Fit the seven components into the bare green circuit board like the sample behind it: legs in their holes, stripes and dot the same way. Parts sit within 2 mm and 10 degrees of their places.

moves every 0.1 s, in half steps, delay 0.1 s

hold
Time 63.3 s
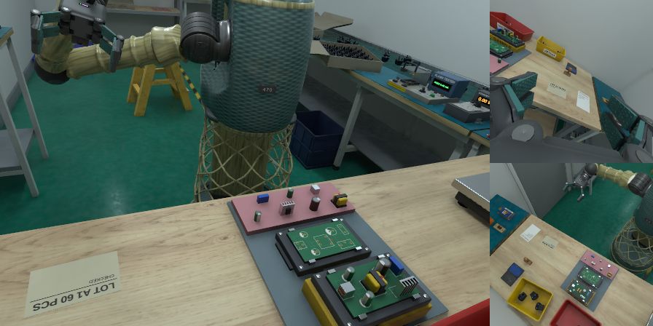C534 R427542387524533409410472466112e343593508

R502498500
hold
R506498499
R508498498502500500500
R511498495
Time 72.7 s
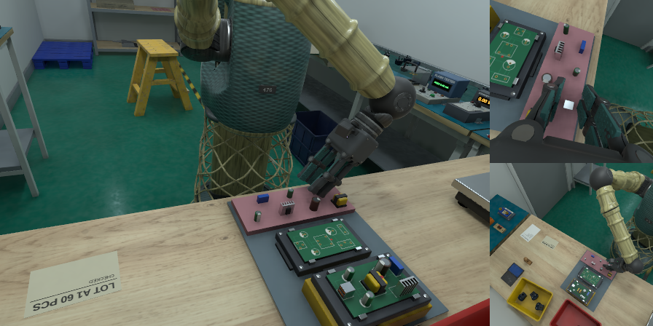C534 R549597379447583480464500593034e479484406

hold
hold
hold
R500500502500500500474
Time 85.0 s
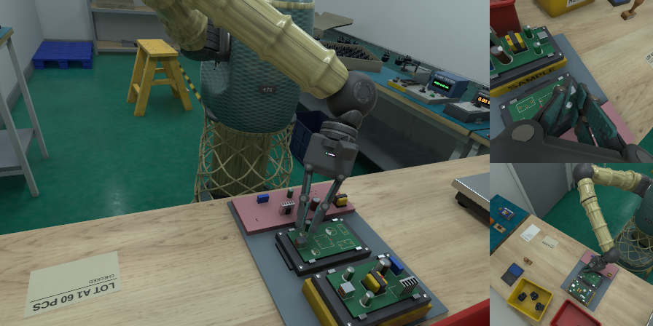C534 R538591342476580446409500541011e446494401

R500512502
R500508500
R500504500
R500506500
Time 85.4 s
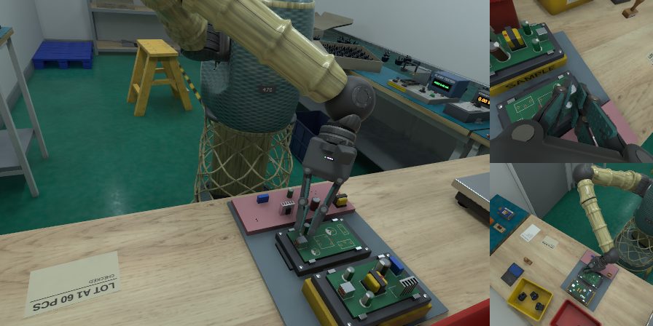C534 R538593342476580446409500541011e447495401

R500508502
R500508502
hold
R500504500502500500500
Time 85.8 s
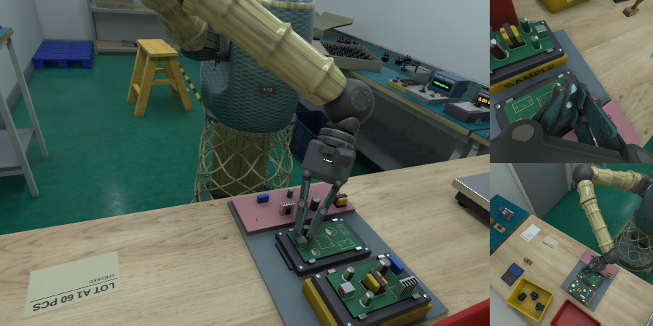C534 R538594342476580445409500541011e447495401

hold
hold
R500504500500500500510
R500504500500500500506
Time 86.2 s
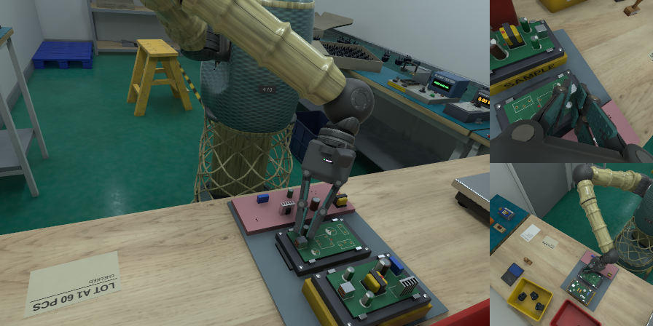C534 R538594342476581446409500541011e447495401

hold
hold
hold
hold
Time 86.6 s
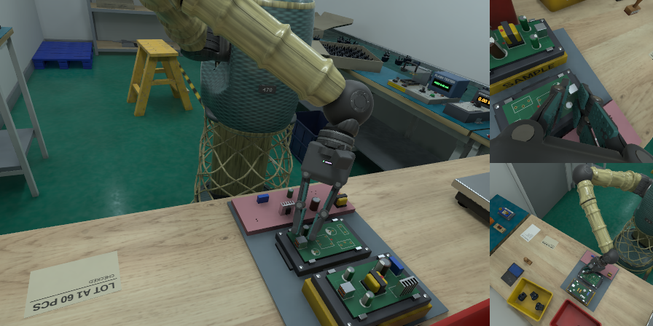C534 R538595342476581446409500541017e447495400

hold
R500488502
R500474502
R500452502
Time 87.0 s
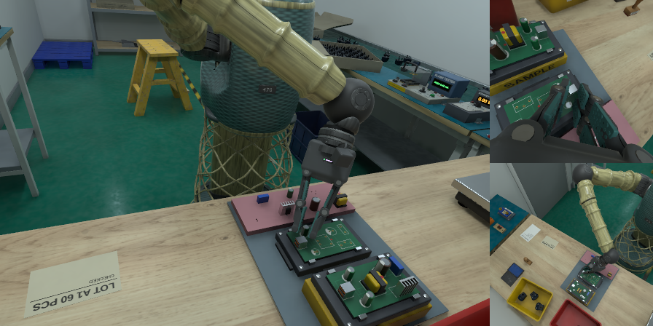C534 R538591342476581446409500541017e446494401

R501438510500500500504
R497444546502500500500e479472522
R492462583504500499511
R489486600504500499500
